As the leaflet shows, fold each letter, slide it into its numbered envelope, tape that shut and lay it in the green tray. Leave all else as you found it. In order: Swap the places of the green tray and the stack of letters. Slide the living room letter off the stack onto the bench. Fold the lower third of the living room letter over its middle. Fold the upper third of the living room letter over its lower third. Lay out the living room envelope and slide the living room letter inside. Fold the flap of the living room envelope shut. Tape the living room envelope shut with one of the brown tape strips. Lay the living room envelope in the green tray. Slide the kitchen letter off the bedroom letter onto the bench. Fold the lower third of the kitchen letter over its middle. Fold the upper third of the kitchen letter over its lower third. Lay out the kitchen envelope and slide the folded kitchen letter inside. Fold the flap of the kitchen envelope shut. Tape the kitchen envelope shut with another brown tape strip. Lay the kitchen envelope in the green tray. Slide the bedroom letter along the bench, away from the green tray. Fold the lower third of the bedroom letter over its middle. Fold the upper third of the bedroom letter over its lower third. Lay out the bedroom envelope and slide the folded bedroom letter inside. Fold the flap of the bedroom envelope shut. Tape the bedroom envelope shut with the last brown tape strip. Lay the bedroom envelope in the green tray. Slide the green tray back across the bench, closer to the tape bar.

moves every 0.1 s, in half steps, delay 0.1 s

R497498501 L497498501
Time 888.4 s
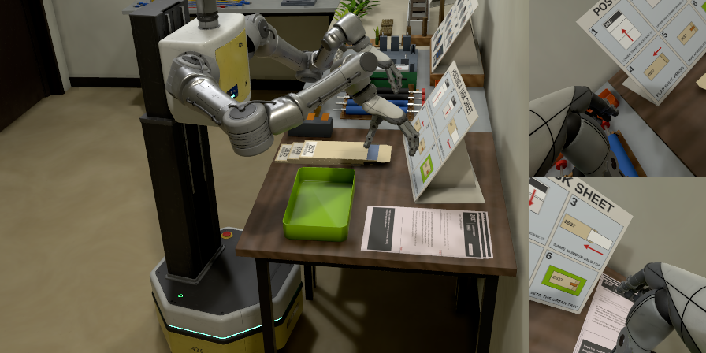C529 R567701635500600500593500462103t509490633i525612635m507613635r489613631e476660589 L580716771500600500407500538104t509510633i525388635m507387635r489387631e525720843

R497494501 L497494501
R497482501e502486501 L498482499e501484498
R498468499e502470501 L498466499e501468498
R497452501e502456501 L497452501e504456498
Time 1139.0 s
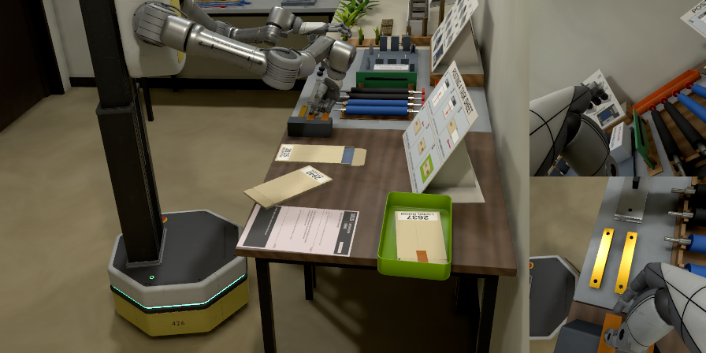C529 R524735770441567455523567571011t515532634i517571635m507547580r489543571e497668705 L546706845547588495412547509104t506539615i525358612m506357612r489357608e434700902

Rt501504500i500496500
Rt501504500i500496500
Rt501504500i500496500
Rt500499500i500496500
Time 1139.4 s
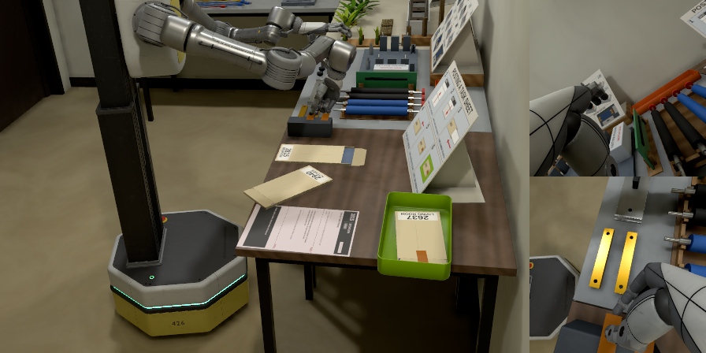C529 R524735770441567455523567571005t516536634i517567635m507547580r489543571e497668705 L546706845547588495412547509104t506539615i525358612m506357612r489357608e434700902

Ri500496500
Ri501495500
Ri501495500
R497498498i501495500
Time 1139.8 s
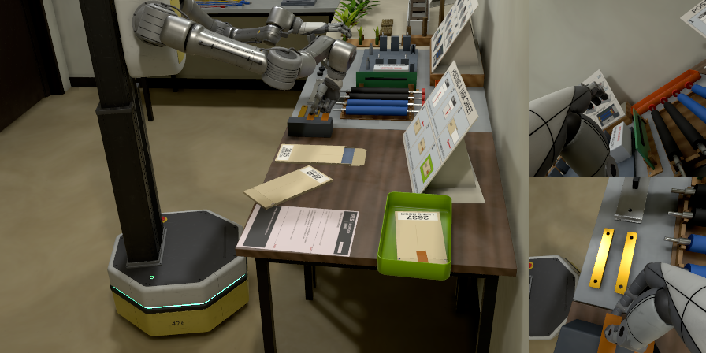C529 R524735770441567455523567571003t516535634i517562636m507547580r489543571e497668705 L546706845547588495412547509104t506539615i525358612m506357612r489357608e434700902

Ri500495500
Rt500504499i500497499
Rt501510498i501492497m500500498r500501498
Rt500503500i500499500m500499500r500501500
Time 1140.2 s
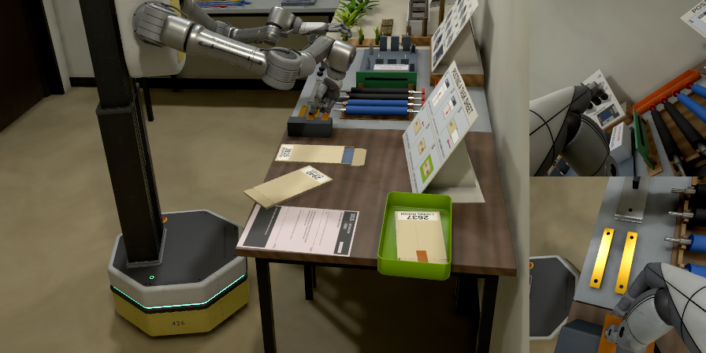C529 R524735770441567455523567571000t516535634i518556636m507547580r489543571e497668705 L546706845547588495412547509104t506539615i525358612m506357612r489357608e434700902

Rt500503499i500498500
Rt500508497i501493497m500500498r500500498
Rt501513495i502486494m500500496r500500497
Rt501514496i502490496r500500497
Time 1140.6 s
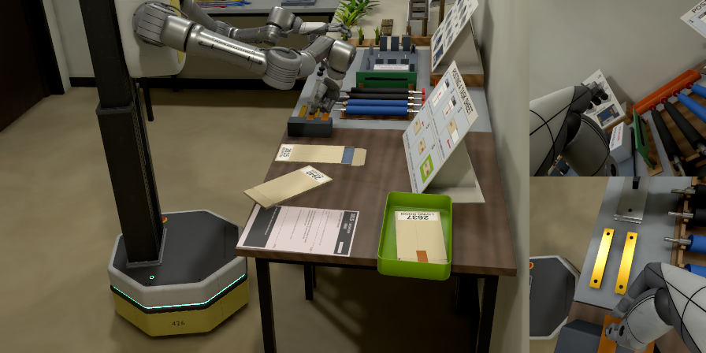C529 R524735770441567455523567571000t516537634i518552634m507547580r489544571e497667705 L546706845547588495412547509104t506539615i525358612m506357612r489357608e434700902

Rt501514496m500500497r500500497
Rt501514496m500500497r500500497
Rt501513496m500500497r500500497
Rt501513496m500500497r500501497
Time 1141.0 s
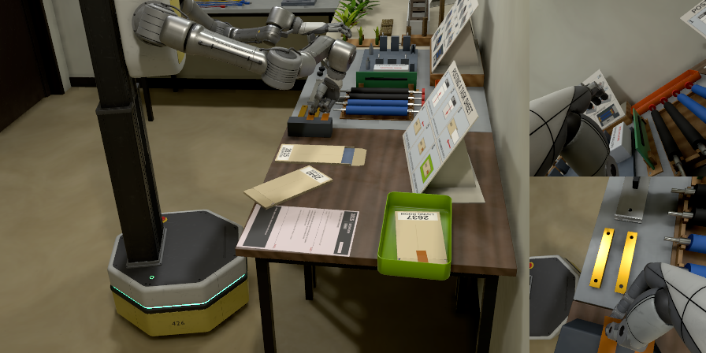C529 R524735770441567455523567571000t516538634i519550634m507547575r489544566e497667705 L546706845547588495412547509104t506539615i525358612m506357612r489357608e434700902

Rt501513496m500500497r500501497
Rt501513496m500500497r500501497
Rt501514496m500500497r500501497
Rt501514496m500501497
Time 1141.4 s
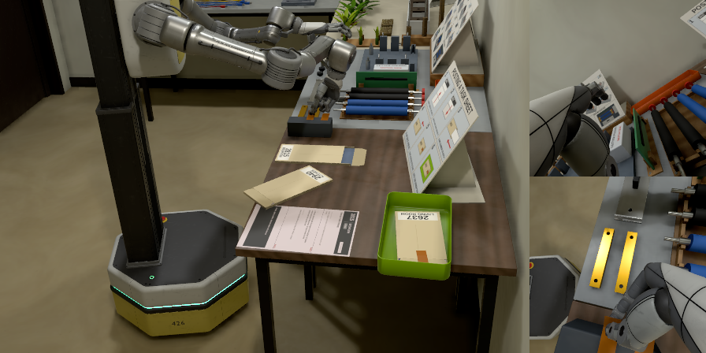C529 R524735770441567455523567571000t516538634i519550634m507547571r489545562e497667705 L546706845547588495412547509104t506539615i525358612m506357612r489357608e434700902

hold
R498492503
R500478507
R500466512t502514495i501491496m500501499r500501500
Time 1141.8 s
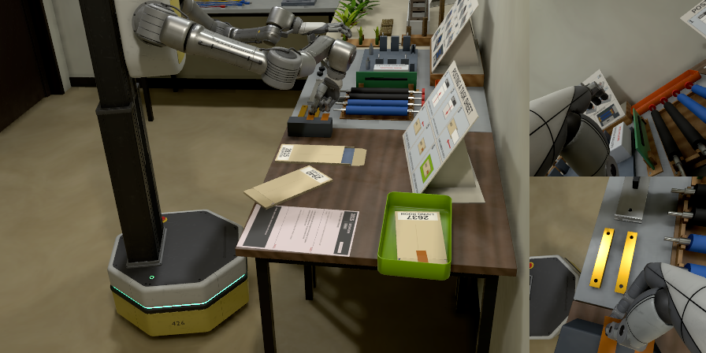C529 R524734770441567455523567571000t517539634i519551634m507548568r489546560e497667705 L546706845547588495412547509104t506539615i525358612m506357612r489357608e434700902

R501462510t502511496i501492497
R501454510t501507498i500497499
R504440509t501505498i501498499m500500501
R504430509t501505499m500499502r500499501
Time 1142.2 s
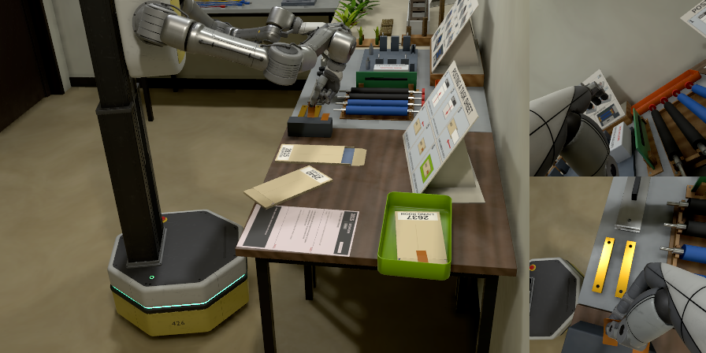C529 R524727773441568455523567571000t517539634i519551634m507549567r489547560e499664705 L546706845547588495412547509104t506539615i525358612m506357612r489357608e434700902

R501426510i500497499
R500442507m500500502r500499502
R501470503i500495498
Rt501507498i501494498r500501500
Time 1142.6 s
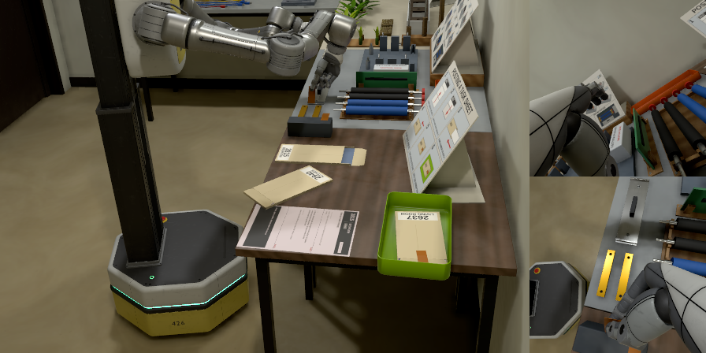C529 R525713775442568455523567571000t517539634i518552635m507548569r489546562e501657706 L546706845547588495412547509104t506539615i525358612m506357612r489357608e434700902

Rt501505499i501497499
R497498498r500500499
Rr500499501
Rt501505498i500497499
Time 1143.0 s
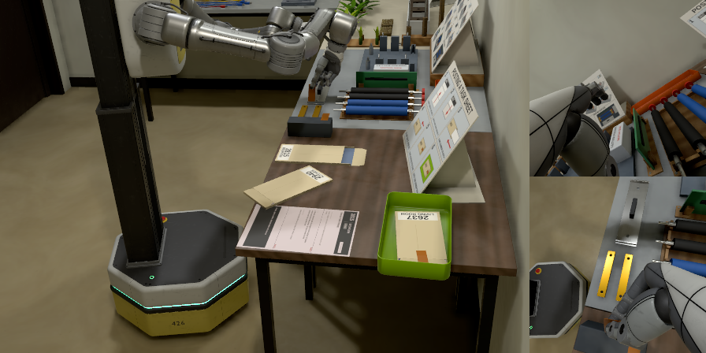C529 R525712775441567455523567571000t517539634i519552635m507548570r489547562e501657706 L546706845547588495412547509104t506539615i525358612m506357612r489357608e434700902

B499499497
B497496487
B493492472
B489488458
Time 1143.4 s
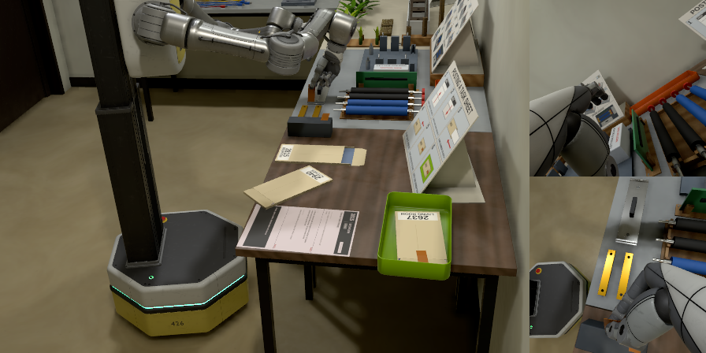C529 R525712774441567456523567571000t517539634i519551634m507548570r489546563e499657704 L546706844547588495412547509104t506539615i525358612m506357612r489357608e435700901

B486485445
B484482435
B482481428
B481480425
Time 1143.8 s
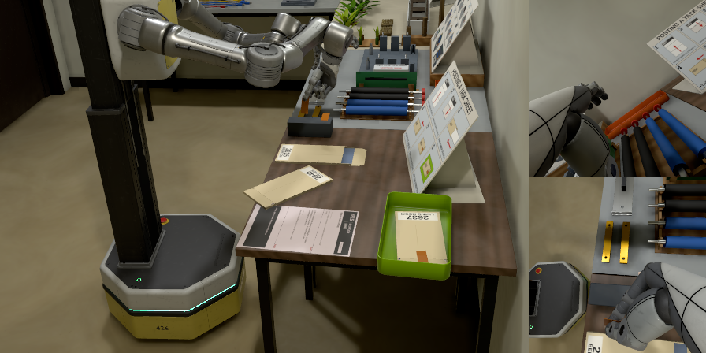C529 R517712745435567465534567566000t517539634i519551634m507548570r489546563e481657681 L549706811545588487415547523104t506539615i525358612m506357612r489357608e448700886

B481479424
B481480427
B483482434
B485484442
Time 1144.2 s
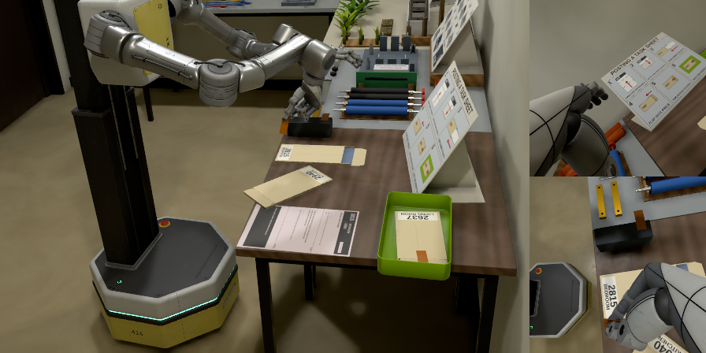C529 R499712709429568480548567557000t517539634i519551634m507548570r489546563e451657654 L544706766542588478422547541104t506539615i525358612m506357612r489357608e462700861

B489487455
B492491469
B496496484
hold
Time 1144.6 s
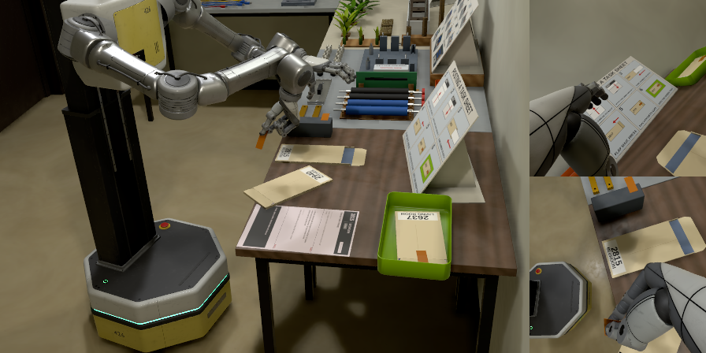C529 R484712689427568490555566551000t517539634i519551634m507548570r489546563e428657641 L536706740539588473428547550104t506539615i525358612m506357612r489357608e467700844

hold
L499498502
R497498498
hold
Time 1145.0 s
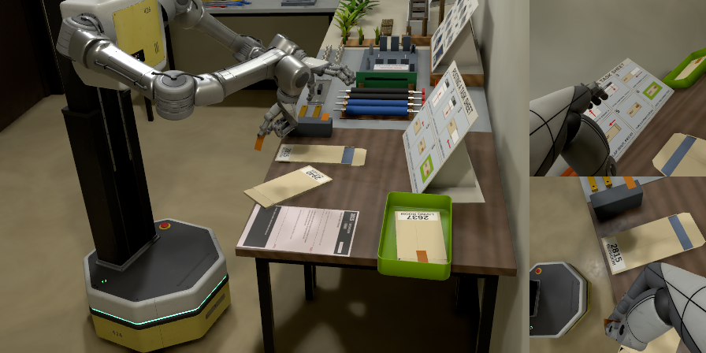C529 R482712687427567491555567550000t517539634i519551634m507548570r489546563e427657640 L536706737538588472428547552104t506539615i525358612m506357612r489357608e468700843

hold
hold
R498502496500480500500 L499512483490502515500
R495504492500460500500 L499528464479504529500
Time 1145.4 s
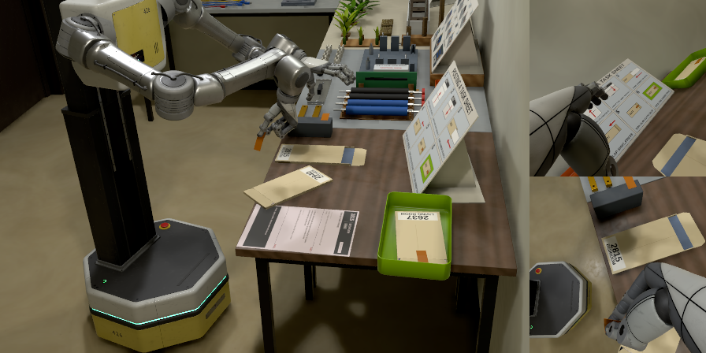C529 R482712687427567491555567550000t517539634i519551634m507548570r489546563e427657640 L536706737538588472428547552104t506539615i525358612m506357612r489357608e468700843

R496506491500448500500 L501538451474506538500
R495508490500444500500 L502540449471508538500
R495508490500442500500 L500540448470508540500
R493508489500444500500 L499542450470506540500
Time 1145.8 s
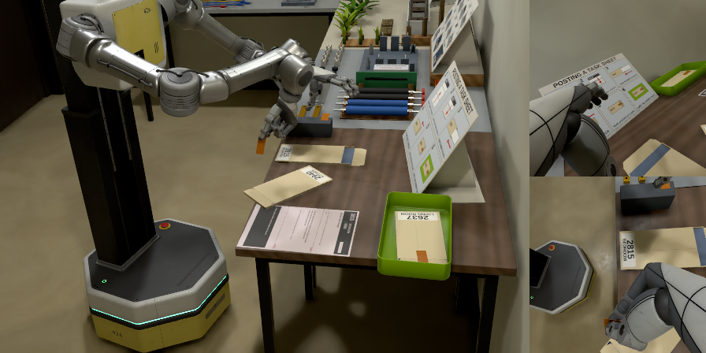C529 R482714685432568471539567563000t517539634i519551634m507548570r489546563e430656644 L535712729518589459421538548104t506539615i525358612m506357612r489357608e468702838

R494506487498444499500e512488515 L499540450473506539500
R491508487500444500500e514470509 L500536455476504534500
R491506487500444500500e510470504 L498520473484502521500
R492506486500444500500t501507498 L498508492
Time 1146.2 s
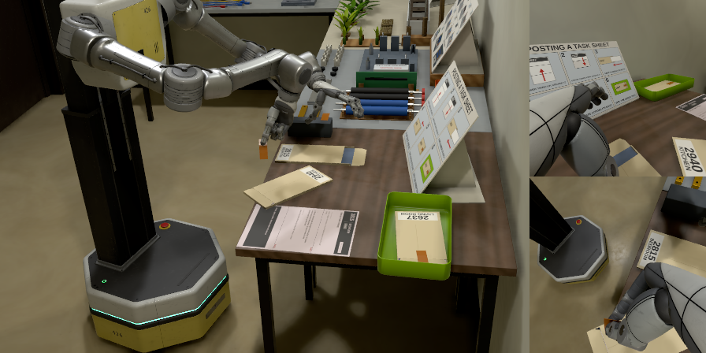C529 R482716681450567446511567574000t517539634i519551634m507548570r489546563e433653647 L535721718491581442414524546104t506539615i525358612m506357612r489357608e470703832

R491506485500444500500t501506498r500500499
R491508485500444500500
R489508484500444500500 L497498498
R490508482500444500500
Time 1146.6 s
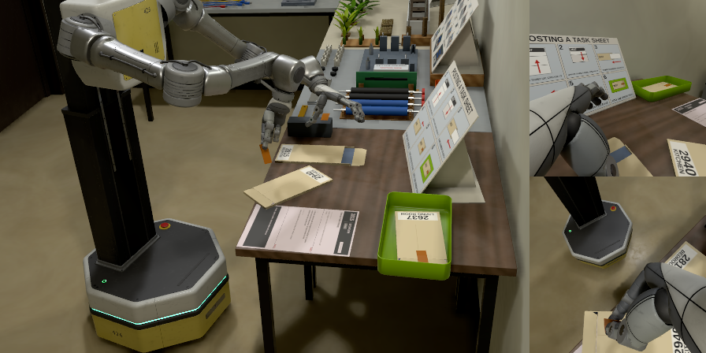C529 R482718677479568429476567571000t517539634i519551634m507548570r489546562e432651646 L534723716486577438413521545104t506539615i525358612m506357612r489357608e470704832

R490508482500444500500
R492508483500444500500
R490506482498444499500
R491506480498444499500
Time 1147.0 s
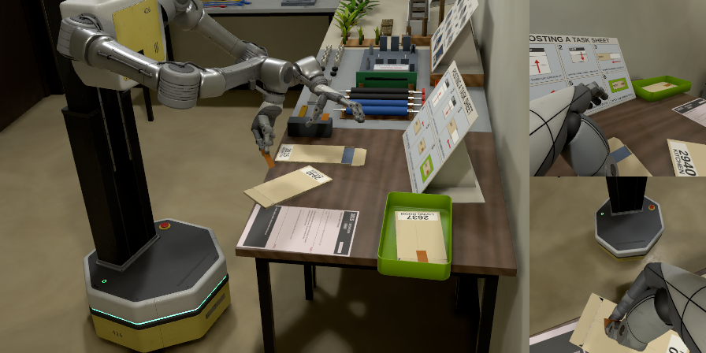C529 R482720674509568427450567555000t517539634i519551634m507548570r489546562e430651642 L534723716486577438413521545104t506539615i525358612m506357612r489357608e470704831

R491508477500446500500
R492508479500446500500
R492508479500444500500
R491508477500444500500
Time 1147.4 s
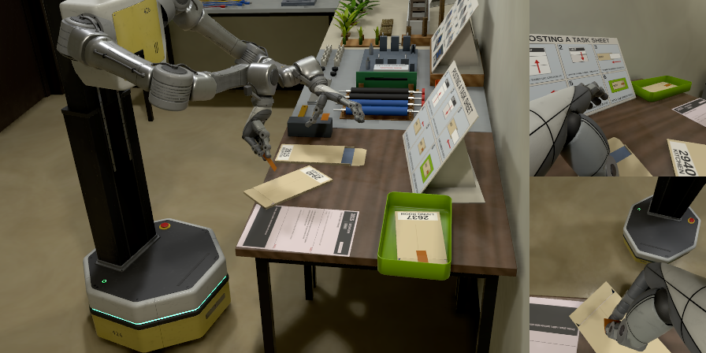C529 R482722670538567436433567531000t517539634i519551634m507548570r489546562e425650636 L534723716486577438413521545104t506539615i525358612m506357612r489357608e470704831

R491508477500444500500
R493508477500444500500
R493508477500444500500t501507498r500500501e460496463
R494508475500444500500t501506498e459498464
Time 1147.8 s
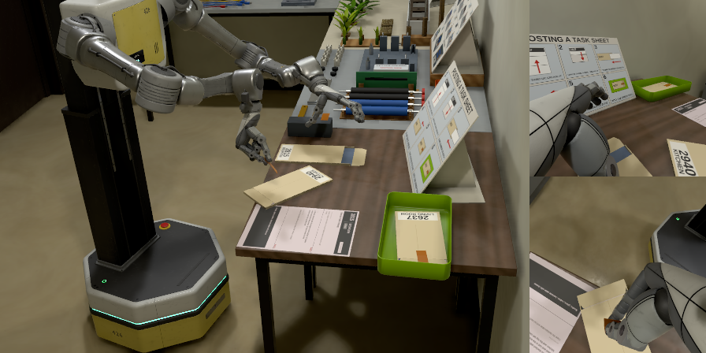C529 R482724666560567457426567501000t517539634i519551634m507548570r489546562e419647629 L534723716486577438413521545104t506539615i525358612m506357612r489357608e470704831

R494508475500444500500t501507498
R494510475500446500500t501506498
R489524476500456500500
R483538475501466498500t501507498
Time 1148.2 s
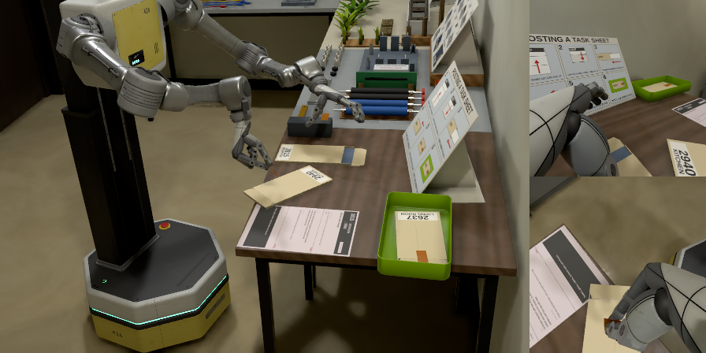C529 R482725663571568480430567475000t517539634i519552634m507548570r489546563e410646621 L534723716486577438413521545104t506539615i525358612m506357612r489357608e470704831

R480544480501482498500t501508498i501495498m500500499r500500499
R479542484t501510498i501494498r500501498
R486526491t501508498i501495498m500500498
R492510497t501505499i501497499m500500499
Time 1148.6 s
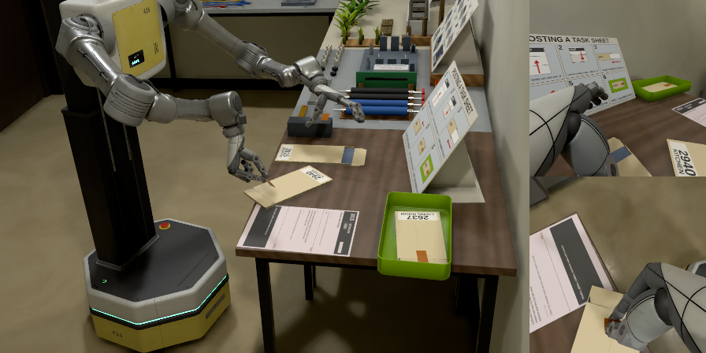C529 R479733659574568495436567462000t517539634i519552635m507548570r489546562e403649617 L534723716486577438413521545104t506539615i525358612m506357612r489357608e470704831

Rm500500501r500500501
Rr500499501
Ri500495498
hold
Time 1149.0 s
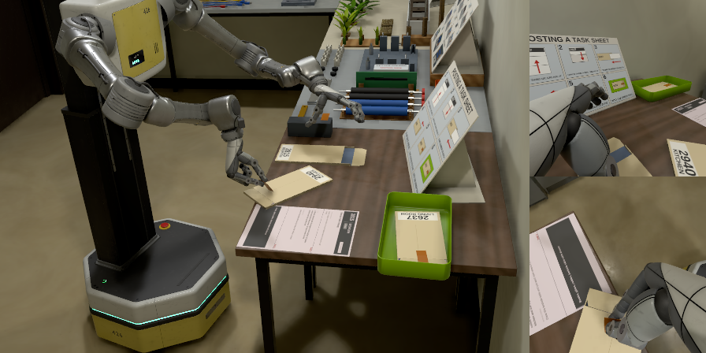C529 R477736658574567495436567462000t517540634i519553635m507548570r489546562e402650617 L534723716486577438413521545104t506539615i525358612m506357612r489357608e470704831

hold
L496498500
hold
hold
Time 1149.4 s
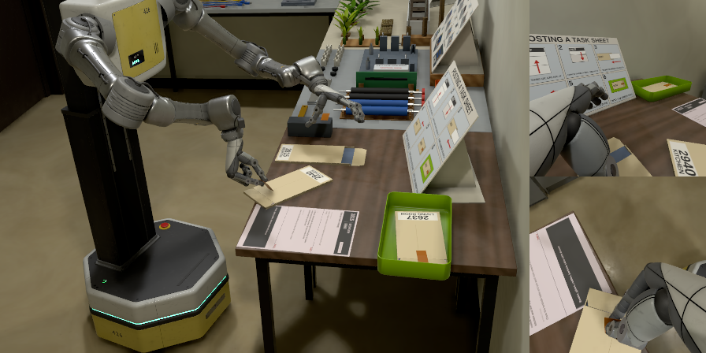C529 R478736658574567495436567462000t517540634i518552635m507548570r489546562e402650617 L534723716486577438413521545104t506539615i525358612m506357612r489357608e470704831

L498498499
hold
R499500497 L492500486
R503504495 L482504460
R502510494 L470508431
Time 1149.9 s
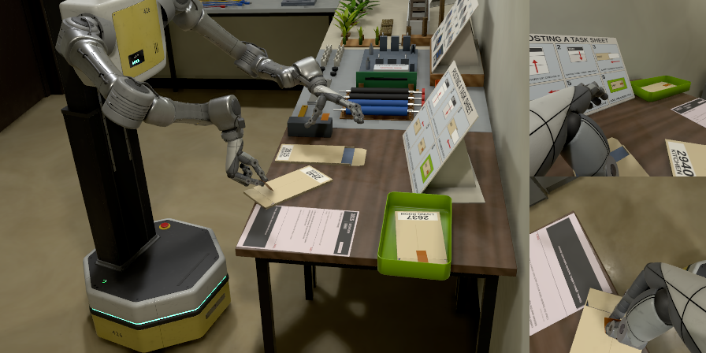C529 R478736658574567495436567462000t517540634i518552635m507548570r489546562e402650617 L533723713486577438413521545104t506539615i525358612m506357612r489357608e470704830

R499512494 L461510409
R494512494 L456512398
R492512495 L455514396500502500500
R490512496 L455514396e485516405
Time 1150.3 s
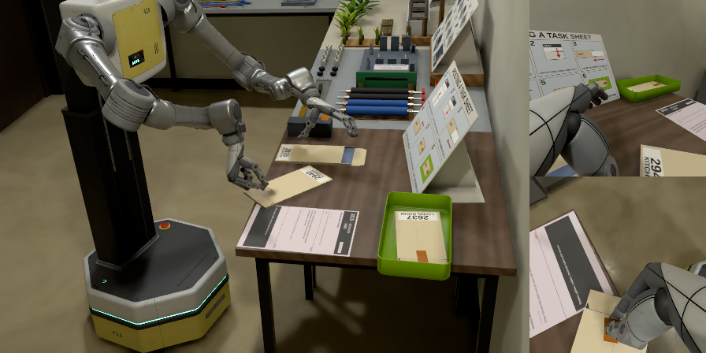C529 R478739657574567495436567462000t517540634i518552635m507548570r489546562e402652617 L527726697486577438413520545104t506539615i525358612m506357612r489357608e467711815

R492512497 L457514397e480514404
R494508498 L455514396e475512401
L455514396e476506404
L455512396e489492413
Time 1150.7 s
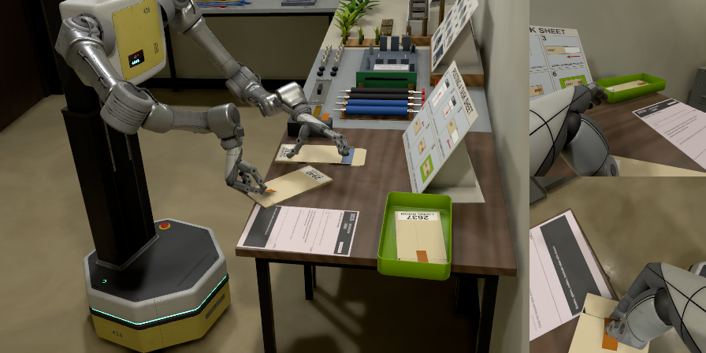C529 R477741656574567495436567462000t517540634i518552635m507548570r489546562e401653617 L517730672485577438414520546104t506539615i525358612m506357612r489357608e463714795

L457514397e489486413
L458518409e477490417
L460524429
L463530453
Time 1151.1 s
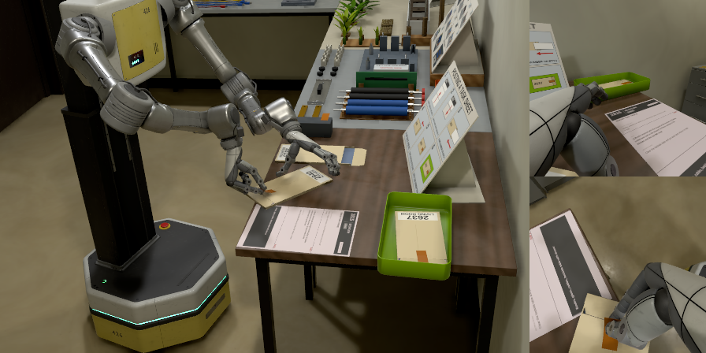C529 R477741656574567495436567462000t517540634i518552635m507548570r489546562e401653617 L509733654485577439414520547104t506539615i525358612m506357612r489357608e460712777

L468534472
L475534487
L484534495
L494524498
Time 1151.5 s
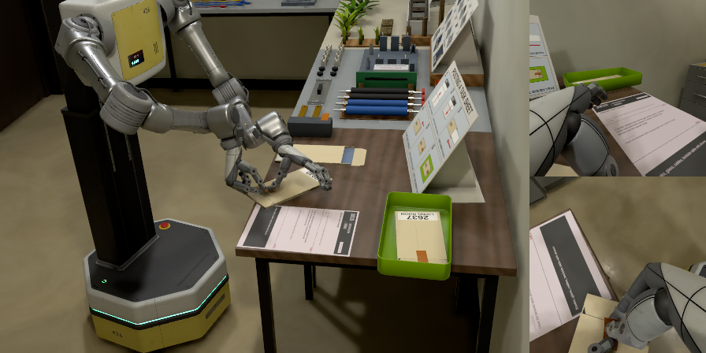C529 R476741656574567495436567462000t517540634i518552635m507548570r489546562e401653617 L502740646485577438414520546104t506539615i525358612m506357612r489357608e452714770

L497512501
hold
hold
hold
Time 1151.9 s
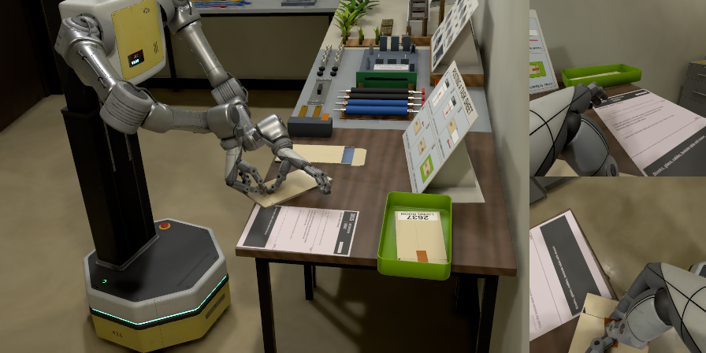C529 R476741656574567495436567462000t517540634i518552635m507548570r489546562e401653617 L501742645484578439414519547104t506540614i525358612m506357612r489357608e452713769

Rt500502499i500498499
Rt500501500i500501500
Rt500499500
Ri500501500
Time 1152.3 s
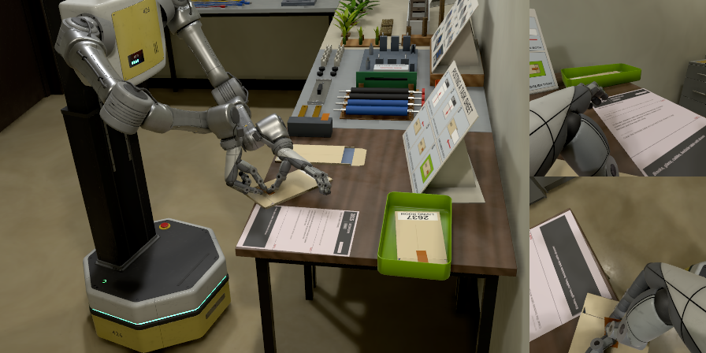C529 R476741656574567495436567462000t517539634i518553635m507548570r489546562e401653617 L501742645483578439414518547104t506540614i525358612m506357612r489357608e452713769

Rt500498500i500501500
Ri500501500
Rt499495500i499506500
Ri498512500m500499505r500499504
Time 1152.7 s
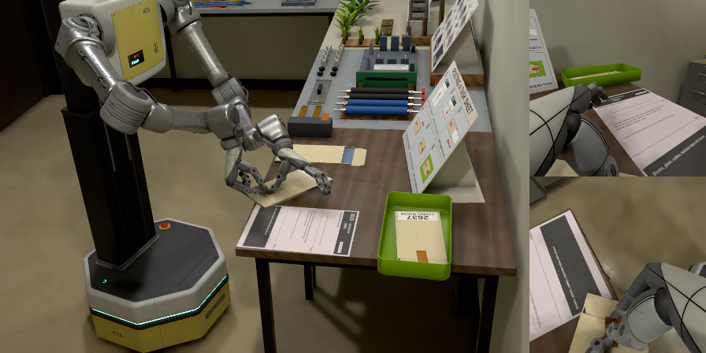C529 R476741656574567495436567462000t516537634i518555635m507548570r489546562e401653617 L501742645483578439414518547104t506540614i525358612m506357612r489357608e452713769

Rt500497500i498513500m500499506r500499506
Rt500501500i498511500m500501504r500499506
Ri499507500m500500502r500499505
R498496503m500500502r500499504
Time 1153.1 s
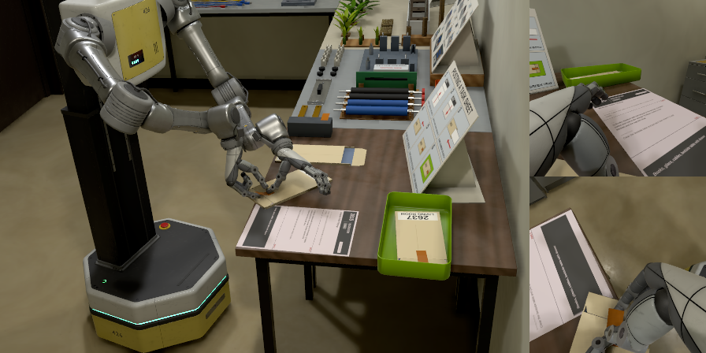C529 R477741656574567495436567462007t516534634i517567635m507548575r489544567e401653617 L501743645483578439414518547104t506540614i525358612m506357612r489357608e452713769

Rm500500502
R499496502i499502501m500500502
R501496503m500500502
R502494504i500500501
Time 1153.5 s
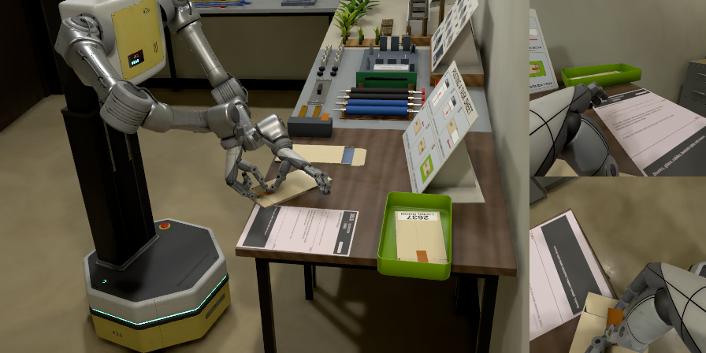C529 R477741656574567495436567462007t516535634i516570635m507548578r489543571e401653617 L501742645484578439414518547104t506540614i525358612m506357612r489357608e452713769

R497494501i500498501
R488494492i500497500m500499501
R481494488i500496500
R477494488
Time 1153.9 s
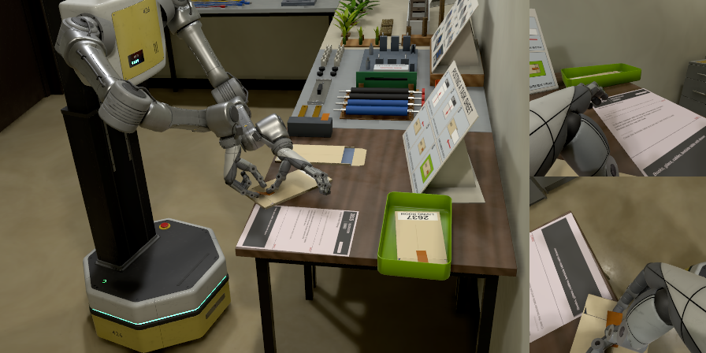C529 R476740655574567495436567462006t516535634i516569636m507548579r489543571e400652616 L501742645483578439414518547104t506540614i525358612m506357612r489357608e452713769

R477494488i500498500
R480494487
R480494487
R480494487 Lt500499501
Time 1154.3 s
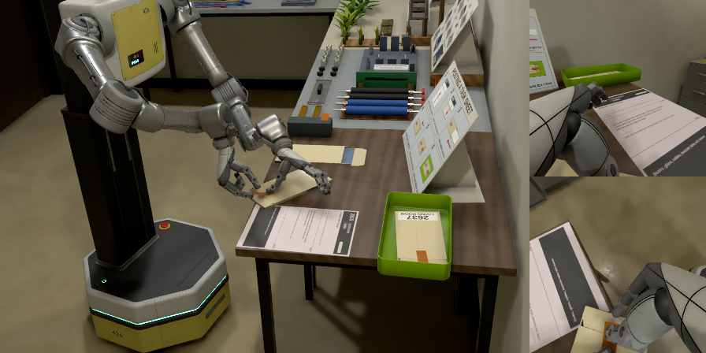C529 R471739652574567495436567462005t516535634i517566636m507547580r489543571e396651614 L501742645483578439414518547104t506540614i525358612m506357612r489357608e452713769

R479494489
R480494487
R484496492
R492498495
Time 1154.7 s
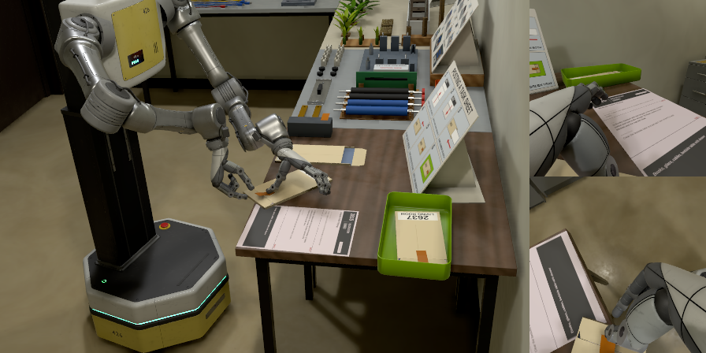C529 R467738649574567495436567462005t516535634i517566636m507547580r489543571e391649611 L501742645483578439414518547104t506540614i525358612m506357612r489357608e452713769

hold
hold
hold
hold
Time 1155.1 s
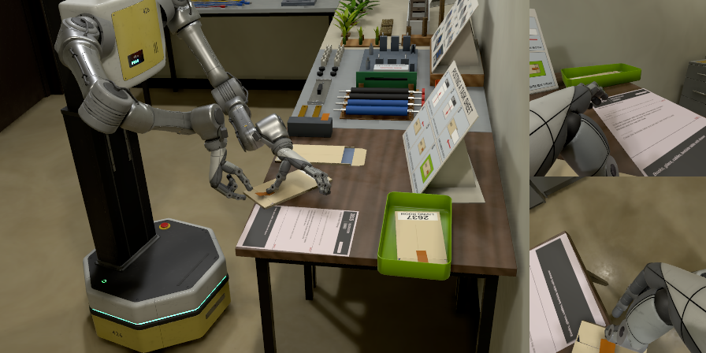C529 R466738649574567495436567462005t516535634i517566636m507547580r489543571e390649611 L501742645483578439414518547104t506540614i525358612m506357612r489357608e452713769

hold
R501498503
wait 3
R504488479497510505500
R509476456495520508500 L499504502
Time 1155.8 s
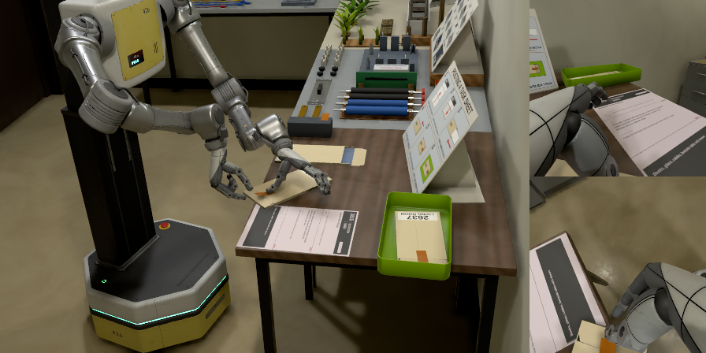C529 R466738649574567495436567462005t516535634i517566636m507547580r489543571e390649611 L501742645483578439414518547104t506540614i525358612m506357612r489357608e452713769

R515468443498530511500 L496490500
R513468442500536512500 L492478495
R515468455507540511500 L481480488
R512474470515544507500 L475494487e495498492
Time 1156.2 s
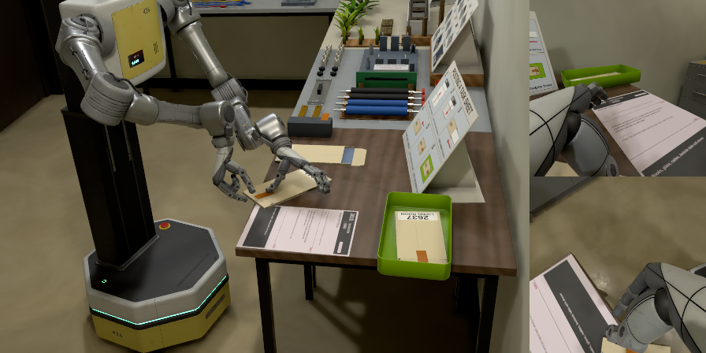C529 R468733637567572480426562475004t516535634i517566636m507547580r489543571e392643611 L500741644484578439414519547104t506539615i525358612m506357612r489357608e451714768

R514478485521546504500 L479512492t500501499e506496499
R513482491524548503500 L492518497e507496500
R515484495525548502500 L496502500e504496498
R513484494526548500500 L491482499
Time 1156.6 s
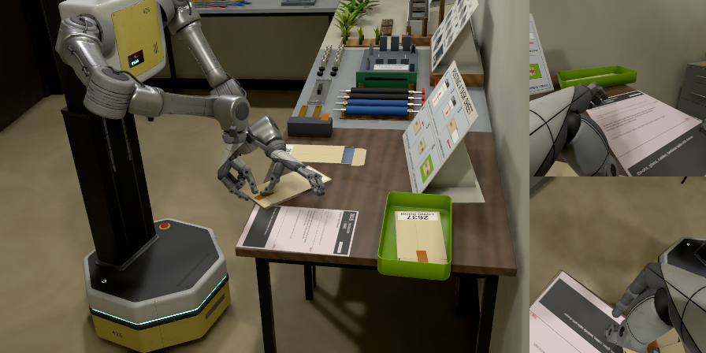C529 R471729632555578471420560509004t516535634i517566636m507547580r489543571e394640611 L497742642485577438414520546104t506540614i525358612m506357612r489357608e451713768

R513484494526548500500 L482484491
R511482493526548500500 L477496488e498496489
R513484494525548502500 L482512491e506494494
R513484494525548502500 L494520498e507494497
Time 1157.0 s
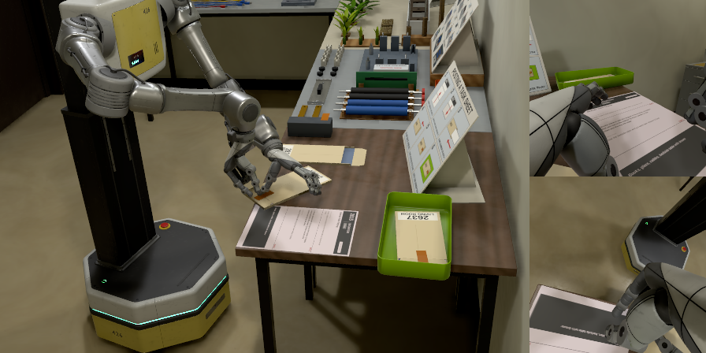C529 R473726631546583469428556542004t516535634i517566636m507547580r489543571e394640611 L494740640485577438414520546104t506539614i525358612m506357612r489357608e450713767

R513484494526546500500 L501514503
R513484491526546500500 L500508504
R511486490526548500500
R513486491526548500500
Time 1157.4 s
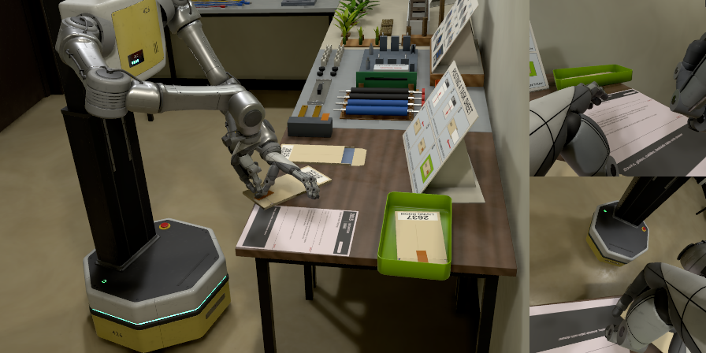C529 R475723629533590471451542576004t516535634i517566636m507547580r489543571e393640611 L493742640484577439413519546104t506539614i525358612m506357612r489357608e452712766

R513484491526548500500
R513484491526548500500
R511484490523546501500e492506497
R510486492524546499500e489502495
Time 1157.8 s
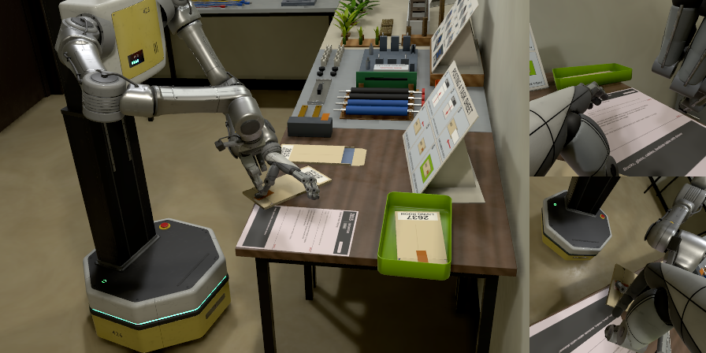C529 R478721627524595479482526595004t516535634i517566636m507547580r489543571e390642610 L493742639484578439413518547104t506539614i525358612m506357612r489357608e452712766

R511484493526548500500
R510486492526548500500
R511484490526548500500
R511486490526548500500
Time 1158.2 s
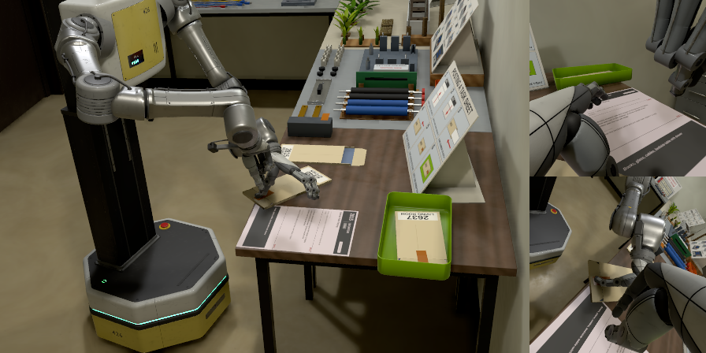C529 R480718625518598489516508598004t516535634i517566636m507547580r489543571e387642609 L493742639484578439413518547104t506539614i525358612m506357612r489357608e452712766

R511486490526548500500
R508486491524548499500e477502492
R508486491524546499500e474500493
R508484491524546499500e474498493
